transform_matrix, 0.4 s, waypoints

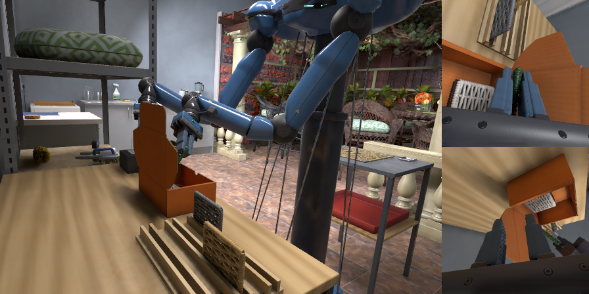R 567 -227 180, 20 62 -75, -95 31 0, 30. L 537 58 172, 42 70 -58, 77 5 63, 14. Base. Camera 837 770 346, -50 -84 -20, -86 50 5
right matrix: -0.240 -0.950 0.203 0.567 -0.716 0.314 0.624 -0.227 -0.656 0.005 -0.755 0.180; gripper: 0.030
left matrix: -0.472 0.774 0.422 0.537 0.714 0.054 0.698 0.058 0.518 0.631 -0.578 0.172; gripper: 0.014
base: 0.000 0.000 0.000

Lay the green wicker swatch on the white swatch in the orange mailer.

right matrix: -0.240 -0.950 0.202 0.567 -0.715 0.314 0.624 -0.227 -0.656 0.005 -0.755 0.180
left matrix: -0.462 0.781 0.419 0.540 0.715 0.049 0.698 0.053 0.525 0.622 -0.581 0.148; gripper: 0.007
